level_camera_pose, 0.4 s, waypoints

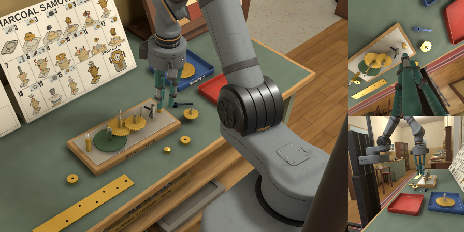R 22 911 1056, 0 100 0, 61 0 79, 24. Base. Camera 1017, 4 67 74, 100 -5 0
R506728514500600500561500579024 B500500500

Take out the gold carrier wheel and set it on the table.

R486729506500600500561500579024
